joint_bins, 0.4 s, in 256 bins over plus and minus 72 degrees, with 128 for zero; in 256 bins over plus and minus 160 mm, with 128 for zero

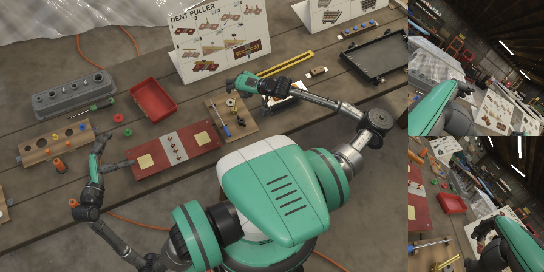R joints 59 72 -55 122 66 -40 7, 510 -173 160, 36 11 -93, 67 66 34, 39, tips 15 19 124, 24 72 125, 6 74 125, -10 40 66, -22 39 60. L joints 3 24 49 131 96 -75 45, 381 307 331, 29 -95 -14, -95 -27 -17, 96, tips 15 12 123, 21 -106 124, 4 -106 125, -13 -107 122, -28 -104 102. Torso joints 293. Base. Camera -242 297 1519, 42 -18 -89, -41 -91 0

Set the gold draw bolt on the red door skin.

119 126 124 125 118 137 128 77 128 130 127 128 126 128 128 127 127 128 128 128 128 128 128 128 128 128 128 128 128 128 255 128 128 128 128 128 128 128 128 128 128 128 128 128 128 128 128 128 128 128
